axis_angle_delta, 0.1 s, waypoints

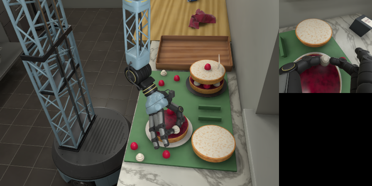R 668 -391 80, 61 -38 -69, -42 -90 11, 25, tips 0 -27 158, 30 100 174, 0 21 160, -30 102 173. Camera 792 -1129 955, -25 70 -67, 96 26 -8

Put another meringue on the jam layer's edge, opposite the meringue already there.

position: 0.6 0.8 -0.8; rotation: -0.34 0.02 -0.94 0.6; gripper: 1.0; thumb: 0.0 0.3 -0.1; index: 0.0 0.1 0.0; middle: 0.0 -0.5 -0.2; ring: 0.0 -0.1 0.0
